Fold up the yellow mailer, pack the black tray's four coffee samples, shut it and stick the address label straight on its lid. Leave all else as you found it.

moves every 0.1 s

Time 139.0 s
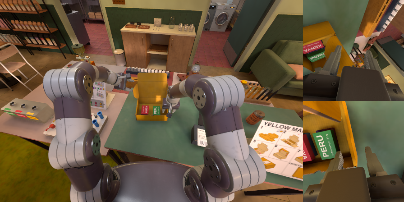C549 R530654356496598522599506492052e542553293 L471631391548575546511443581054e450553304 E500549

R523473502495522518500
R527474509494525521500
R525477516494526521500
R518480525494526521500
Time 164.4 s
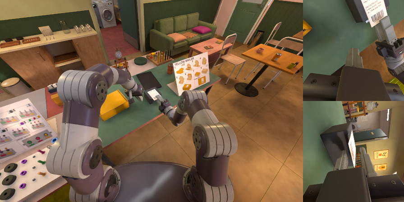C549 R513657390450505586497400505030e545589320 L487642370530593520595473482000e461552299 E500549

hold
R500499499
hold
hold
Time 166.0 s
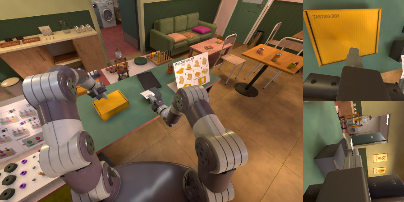C549 R497643379447506585496400505000e535575309 L425642376517594530586471541000e438555301 E500549

R444496496499496500500 L446498502502486503500
R444497497499496499500 L458499501502490504500
R444497497499497499500 L472500501502493503500
R444497496499497499500 L486499500
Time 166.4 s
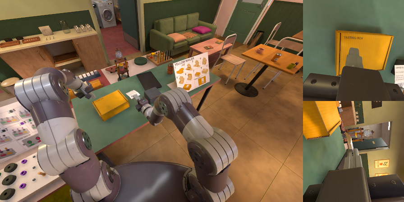C549 R472642379443508582495400506000e520576306 L407642377509593535580472554000e431557302 E500549

R444496496499497500500
R446496496499497500500
R449497497499497499500 L501499500500500501500
R457498497499497499500
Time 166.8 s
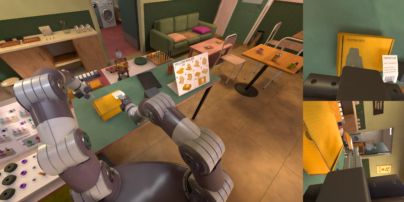C549 R447641378440510579494400508000e508579303 L405642377507593535580473554000e431557302 E500549

R468498497
R483498498500499500500 L502498499
R495498499
hold
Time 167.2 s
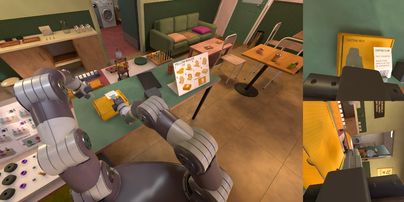C549 R438641377439510578493401508000e504581302 L406642377507593535580473554000e431557302 E500549

hold
hold
hold
R502498500
R503498500
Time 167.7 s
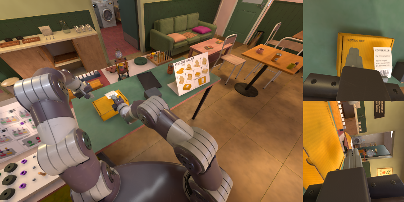C549 R438640378439510578493401508000e504581302 L406642377507593535580473554000e431557302 E500549

hold
hold
hold
R499506497
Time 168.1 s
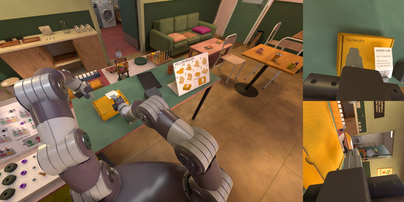C549 R438640378439510578493401508000e505581302 L406642377507593535580473554000e431557302 E500549

R498512496 L503500501
R498514496 L514504512499499502500
R499514496 L526509524498499503500
R500514498 L531511530497499504500
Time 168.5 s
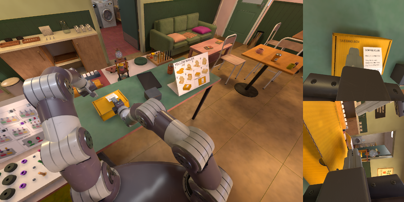C549 R437647377439510578493401508000e503586303 L411644383505594534580476555000e434560306 E500549

R500514498 L530511530497498504500
R501513498 L526512526498498503500
R501513498 L521515519499499503500
R501507499 L512519510
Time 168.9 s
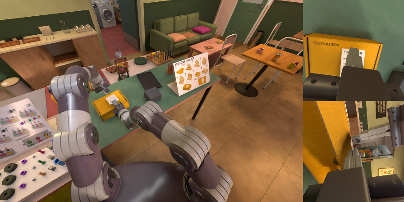C549 R437653376439510578493401508000e501591304 L423651394499595530580483558000e440567316 E500549

R501502499 L505521503500500500500
L501518500
L501513499
L501506499
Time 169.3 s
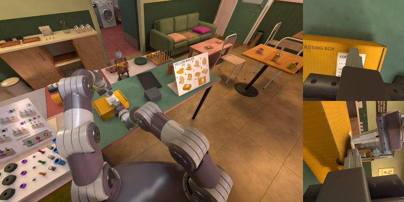C549 R437654376439510578493401508000e501591304 L424658396499595530580483558000e440570319 E500549

hold
hold
R500499500500499500513
R500498501499499500500
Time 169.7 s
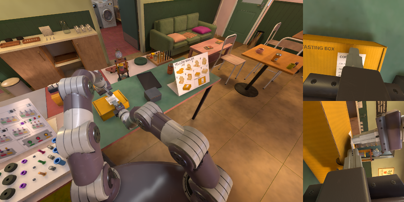C549 R437654377438510578493401508004e500592305 L423658396499595530580483558000e439571319 E500549

L501506499
R501499499
R507498492
R515498482 L501504499
